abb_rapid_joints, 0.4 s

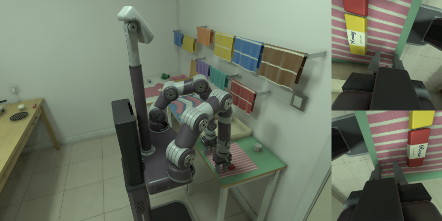R joints -20 31 34 108 0 6 -69, 351 -83 22, 1 0 -100, 100 0 1, 36. L joints -20 32 33 107 2 9 -71, 356 78 24, -1 0 -100, -100 0 1, 37. Torso joints 696. Base. Camera -153 -785 927, 23 83 -50, 95 -29 -6
T_ROB_R: MoveAbsJ [-20.2,31.0,34.0,108.4,-0.3,6.0,-69.4], vmax, fine, tool0;
T_ROB_R: g_MoveTo 36.3;
T_ROB_L: MoveAbsJ [-20.4,31.8,33.1,106.6,1.8,8.9,-71.4], vmax, fine, tool0;
T_ROB_L: g_MoveTo 37.3;
Set_torso [696.0];
Set_base [0.0,0.0,0.0];

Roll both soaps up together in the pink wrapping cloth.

T_ROB_R: MoveAbsJ [-20.1,31.5,34.3,107.9,-0.2,5.7,-69.6], vmax, fine, tool0;
T_ROB_L: MoveAbsJ [-20.4,32.3,33.1,106.1,1.7,8.9,-71.3], vmax, fine, tool0;
Set_base [-0.1,0.0,0.0];
